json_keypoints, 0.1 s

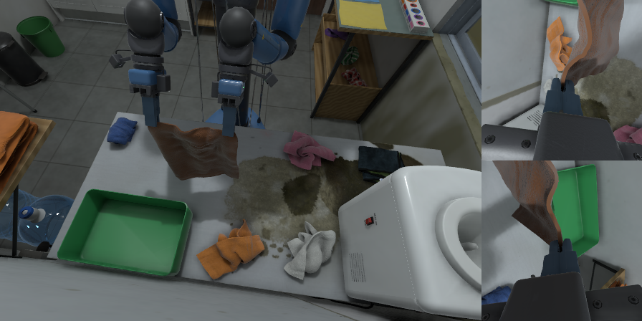R 508 -120 1076, 61 0 -80, 80 0 61, 3. L 507 78 1077, 62 0 -79, -79 0 -62, 4. Base. Camera 823 145 1540, -45 -5 -89, -14 99 2
{"right": {"points": [435.2, -119.9, 1171.7, 498.7, -119.6, 1069.2, 517.2, -119.5, 1083.3]}, "left": {"points": [433.2, 78.8, 1171.4, 497.6, 78.4, 1069.4, 516.4, 78.3, 1084.1]}, "base": [0.0, 0.0, 0.000]}

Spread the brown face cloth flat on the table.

{"right": {"points": [445.1, -166.3, 1175.0, 508.2, -165.9, 1072.1, 528.5, -166.0, 1087.7]}, "left": {"points": [443.7, 32.8, 1175.1, 507.3, 32.0, 1072.5, 527.7, 31.9, 1088.4]}, "base": [0.0, 0.1, 0.000]}
